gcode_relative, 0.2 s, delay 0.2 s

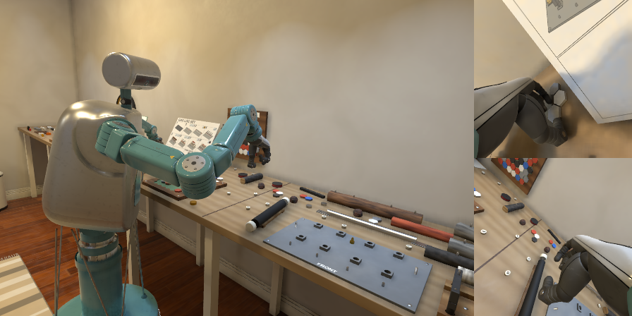R 582 -221 189, 4 2 -100, 88 48 4, 23, tips 17 21 106, 16 73 107, 6 44 74. L 265 877 3, -10 11 -99, -55 -84 -4, 22, tips 17 -21 107, 17 -73 108, 6 -44 74. Base. Camera 199 -1125 446, 30 93 -22, 95 -30 5

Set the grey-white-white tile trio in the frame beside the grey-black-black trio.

T1 G91 G1 X0.0 Y0.0 Z0.0 A0.0 B0.0 C0.0 S23.3
T2 G91 G1 X0.1 Y0.1 Z-1.2 A0.0 B0.0 C-0.5 S17.5
T2 M100 (thumb) -0.6 3.6 -0.5
T2 M100 (index) 0.1 1.3 0.0
